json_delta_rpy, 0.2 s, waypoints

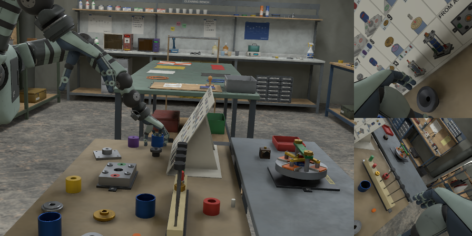R 339 -447 372, 0 0 -100, 100 0 0, 81, tips 13 -10 103, 18 89 104, 3 90 105, -11 90 102. L 609 236 52, 0 0 -100, -100 0 0, 63, tips 13 -1 105, 20 -77 105, 5 -77 105, -9 -34 55. Base. Camera 334 -1346 502, 22 95 -21, 98 -21 4

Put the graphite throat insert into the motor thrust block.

{"right": {"position": {"x": 0.2, "y": 0.1, "z": 0.0}, "rotation": {"roll": 0.1, "pitch": 0.0, "yaw": 0.0}}, "left": {"position": {"x": 1.7, "y": -4.3, "z": -13.3}, "rotation": {"roll": -0.4, "pitch": -0.1, "yaw": -0.5}, "grip": 0.67, "thumb": {"thumb_x": 0.0, "thumb_y": -4.0, "thumb_z": 0.0}, "index": {"index_x": 0.0, "index_y": 6.3, "index_z": 0.0}, "middle": {"middle_x": 0.0, "middle_y": 5.2, "middle_z": 0.0}, "ring": {"ring_x": 0.0, "ring_y": 0.0, "ring_z": 0.8}}, "base": {"forward": -0.2, "left": 0.2, "turn_left": 0.0}}
